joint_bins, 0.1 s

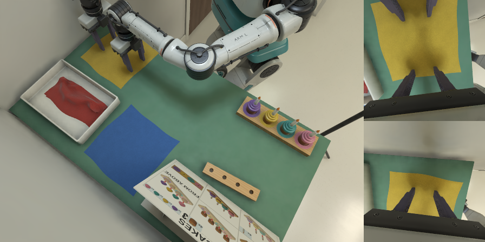R joints 87 15 -93 54 -91 85 -81, 600 -132 804, 0 0 -100, -87 -49 0, 62. L joints 80 9 -82 71 78 -93 0, 517 17 804, 0 0 -100, -87 -49 0, 62. Torso joints 282. Base. Camera 546 617 1590, -14 -34 -93, -93 36 0

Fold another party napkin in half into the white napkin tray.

127 128 128 127 128 127 128 124 127 128 128 128 127 129 128 124 128 128 128 128
